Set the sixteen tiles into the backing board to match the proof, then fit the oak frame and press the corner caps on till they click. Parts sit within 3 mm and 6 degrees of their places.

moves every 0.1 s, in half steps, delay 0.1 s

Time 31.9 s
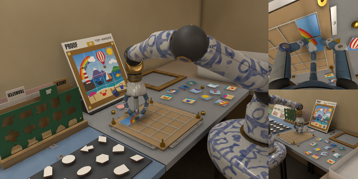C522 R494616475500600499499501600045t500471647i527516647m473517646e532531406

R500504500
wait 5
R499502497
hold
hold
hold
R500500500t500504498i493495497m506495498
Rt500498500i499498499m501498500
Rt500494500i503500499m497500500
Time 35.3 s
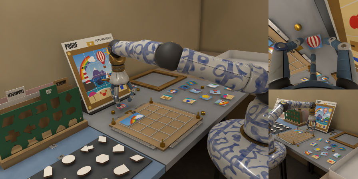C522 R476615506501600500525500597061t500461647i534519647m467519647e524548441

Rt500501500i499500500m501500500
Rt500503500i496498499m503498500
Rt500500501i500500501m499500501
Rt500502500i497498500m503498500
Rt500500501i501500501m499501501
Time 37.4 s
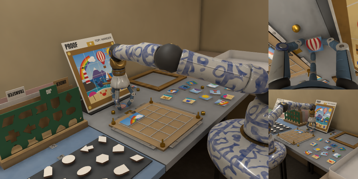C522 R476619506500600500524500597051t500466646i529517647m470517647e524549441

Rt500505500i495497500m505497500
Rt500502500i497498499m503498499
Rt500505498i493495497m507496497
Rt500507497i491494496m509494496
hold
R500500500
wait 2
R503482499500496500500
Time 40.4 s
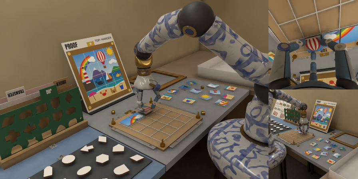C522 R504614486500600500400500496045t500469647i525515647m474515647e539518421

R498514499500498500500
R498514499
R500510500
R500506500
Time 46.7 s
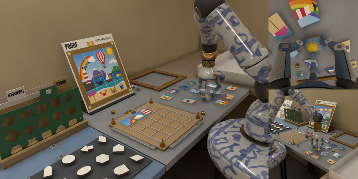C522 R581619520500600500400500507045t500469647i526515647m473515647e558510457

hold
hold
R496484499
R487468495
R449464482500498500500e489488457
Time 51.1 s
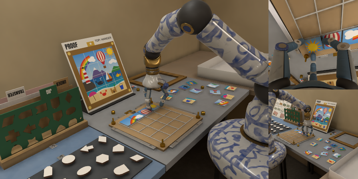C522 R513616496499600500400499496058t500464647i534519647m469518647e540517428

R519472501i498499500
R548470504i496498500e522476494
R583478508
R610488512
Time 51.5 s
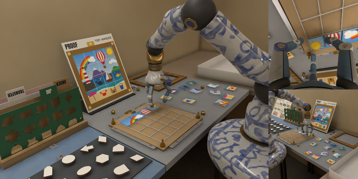C522 R518612496499600500400499496063t500461647i536521647m467520647e543513427

R622494513499502497500
R623498511i499499500e543468515
R623500511e541472516
R622498513e543474522
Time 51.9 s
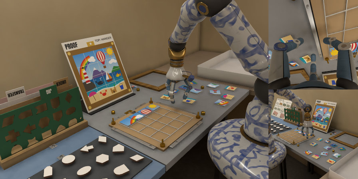C522 R543610498499600500400499497062t500461647i535520647m466520647e554505430

R622498513501502498500e544476524
R622500513e543480528
R623502511e541484532
R617504510e536488534
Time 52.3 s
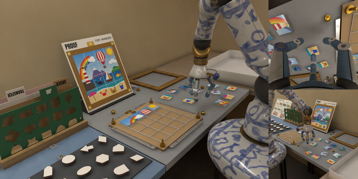C522 R569610501499600500400499498062t500461647i534519647m466520647e564499435

R606506510
R582512509
R553518506
R527518502
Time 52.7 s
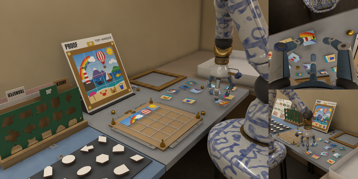C522 R591612502499600500400499498062t500461647i534519647m466520647e572497443

R510514502
R502510501t500501500i499499500m501499500
Rt500504500i494497499m505497499
Rt500502500i498499500m502499500
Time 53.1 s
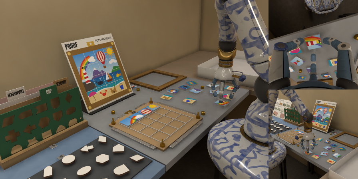C522 R594615503499600500400499498062t500461647i534519647m466520647e572498447

Rt500502499i497499499m502498499
Rt500505499i494496499m506496499
Rt500502500i498499500m502499500
Rt500504500i495497499m505497499
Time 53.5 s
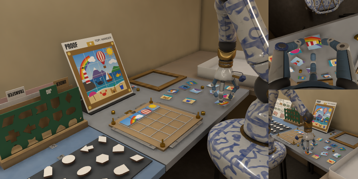C522 R594615503500600500400500498050t500466646i528516646m471516646e571498447

Rt500499501i502501501m498501501
hold
Ri503502501m497502501
Rt500499500
R502506501
R503514499
R503518499500502500500
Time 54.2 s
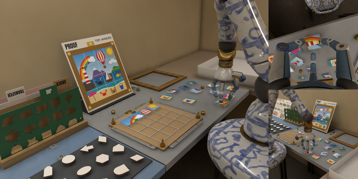C522 R594616503500600500400500498052t500466647i530517647m470517647e571498447

R500514500
R500510500
R500506500
hold
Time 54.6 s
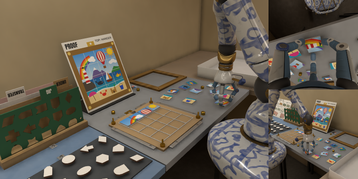C522 R594619503500600500400500499052t500466647i530517647m470517647e571499449

hold
Rt500503500i497498500m503499500
Rt500505500i495497500m504497500
Rt500505500m504497500
Rt500505500i495497500m504497500
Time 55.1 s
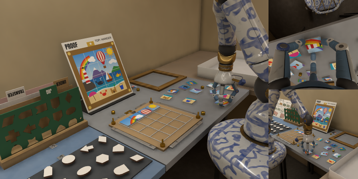C522 R594619503500600500400500499048t500468647i528516647m472516647e571499450

Rt500501500i495497500m501500500
Ri499499499m502499499
Rt500505499i494497498m506497498
Rt500508497i490494496m510494496
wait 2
R498484499
R489468496500504500500e500490468
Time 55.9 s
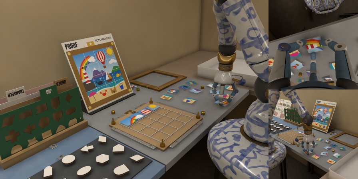C522 R594619503500600500400500499045t500469647i526515647m473516647e571499450

R453464477500516500500e487490441
R415470459500528500500e476494421
R394482449498538499500
R389494444498546499500
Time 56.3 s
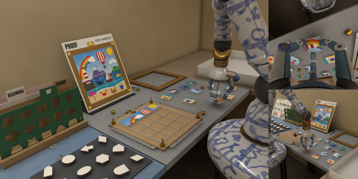C522 R585613498500600500400500510045t500469647i526515647m473516647e568497438

R385500443500552500500e447524418
R385500443499556502500e444534415
R384500445499556502500e447542416
R384500445499558502500e451546418
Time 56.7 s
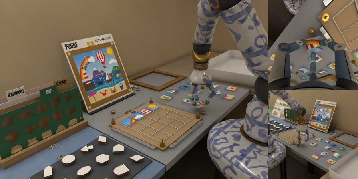C522 R560612486501600500411501546045t500469647i525515647m473516647e557502419

R385500443499560504500e456550422
R385502443499560504500
R384502445499558504500
R384502445499556502500e471554443
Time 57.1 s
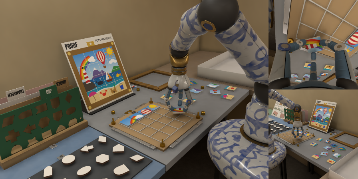C522 R535612474501600500439501579044t500469647i525515647m474516647e547514402

R382502444499554502500e471558449
R384502445499552504500e475554460
R394502449499544504500e479546472
R407502454499536502500e481540482
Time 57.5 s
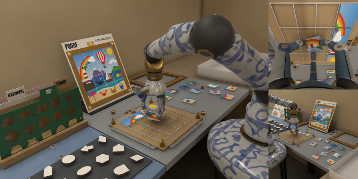C522 R510611463501600500475500597045t500469647i525515647m474516647e541526391

R430504465499526502500e484530491
R453504479499516504500
R476508490
R493510497499502502500
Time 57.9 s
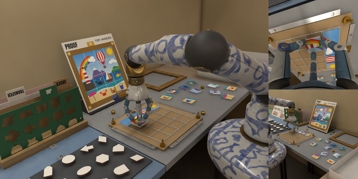C522 R495612455500600500495500600045t500469647i525515647m474516647e538533388

R500508500
R499504502
R499502502
hold
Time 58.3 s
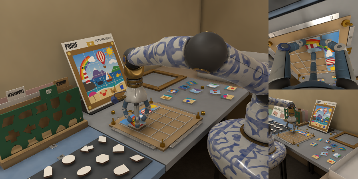C522 R494614455500600500496500600045t500469647i525515647m474516647e537533388

hold
R501502503
R502504505
R502508505
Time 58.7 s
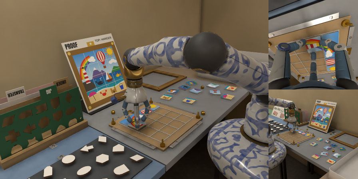C522 R494614455500600500496500600045t500469647i525515647m474516647e537533388

R501510503
R502510501
R502508501
R500506500
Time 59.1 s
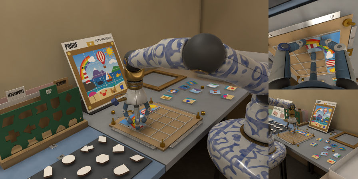C522 R494616455500600500496500600045t500469647i525515647m474516647e537534389

R500504500
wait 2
Rm509494497
Rt500506499i495496498m506496498
Rt500500499i501500499m500499499
Rt500497500i505502500m496501500
Rt500496500i506503500
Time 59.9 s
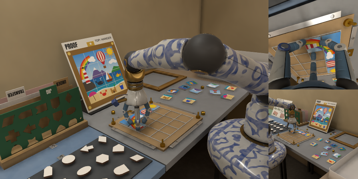C522 R494617455500600500496500600045t500468647i525515646m474516646e537534389

Rt500496500i507503500m496502500
Rt500497500m498501500
Ri507503501
Ri507504501m499501500
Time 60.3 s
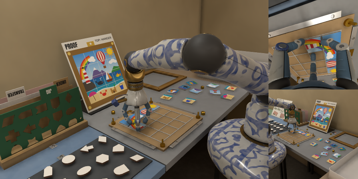C522 R494617455500600500496500600053t500464647i528516645m470517646e537534389

Ri507503501
R500498500t500497500i508504501m497502500
R500496500i508504501
R501490503i504503501
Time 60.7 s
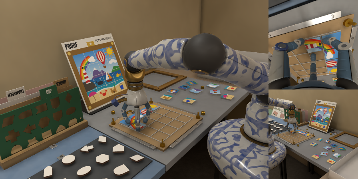C522 R494617455499600500496500600060t500463647i535520646m468519646e537534389

R510478513i498500500
R524468527i496498500e504486512
R549472554500502500500e498482525
R571484580e494478543
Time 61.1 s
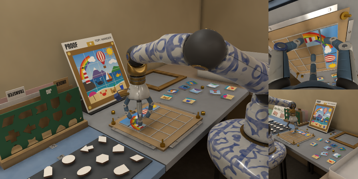C522 R498612460499600500496500600063t500461647i536520647m467519646e537532390

R585492595499504497500e488480556
R587498595e487484564
R589500596501504498500e487484570
R589500596e489488575
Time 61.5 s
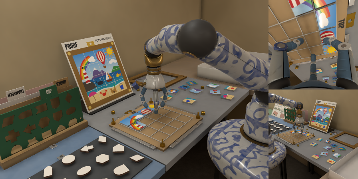C522 R516610479500600499498501600062t500461647i534520647m467519646e536527401

R587498595500504500500e491492582
R587500595e493494588
R586500597503504499500e498496592
R586500597503504499500e502500596
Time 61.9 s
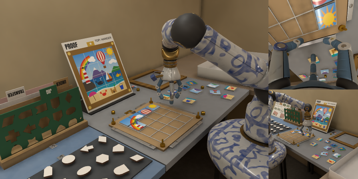C522 R535610500499600499501501600062t500461647i534520647m467519646e534525420

R587498595501504498500e507504600
R587500595501504498500e514508600
R587500595503504499500e520512601
R585500595e526516601
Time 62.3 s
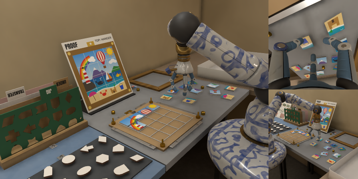C522 R554610521500600499504501600062t500461647i534520647m467519646e536526442

R579504588502502501500e530518596
R570510578502502501500e531520584
R551516555
R529520531
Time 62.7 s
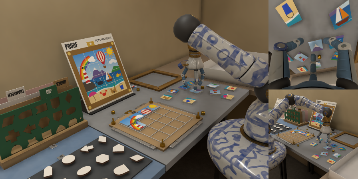C522 R570612539500600499505501600062t500461647i534520647m467519646e542530463

R512516513
R502512505t500503500i497499500m502499500
R500508500t500502500
R500502500500502500500t500506499i492496498m507496499
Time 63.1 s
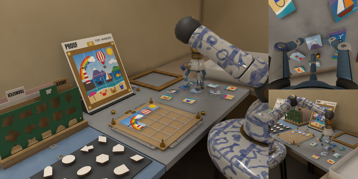C522 R573615541500600500505500600060t500462647i533519647m467519646e544532468

Rt500503500i497498500m503498500
R500500500t500503499i496497499m504498499
Rt500500501i501500501m499500501
hold
hold
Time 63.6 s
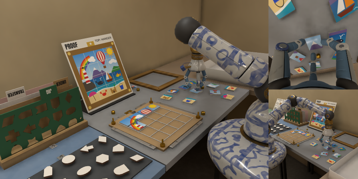C522 R573615541500600500506500600051t500466646i529516646m471517646e544532468

R500508500
R500516500
R500518500
R500512500
